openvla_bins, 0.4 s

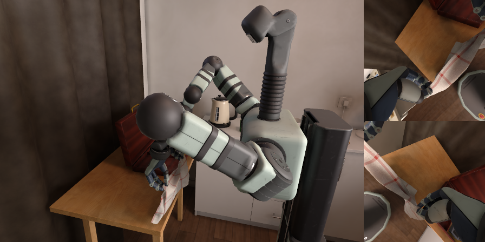R -3 150 955, 44 88 20, -86 35 36, 0, tips 13 36 103, 18 47 105, 3 46 104, -10 43 102. L -59 215 775, 45 87 19, 86 -36 -36, 0, tips 13 -35 103, 17 -47 105, 4 -48 105, -11 -44 102. Base. Camera 637, 1 -94 -34

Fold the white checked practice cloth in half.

146 128 123 124 131 117 0 128 128 128 128 128 128 128 128 128 128 128 128 147 128 123 125 134 115 0 128 128 128 128 128 128 128 128 128 128 128 128 128 128 128
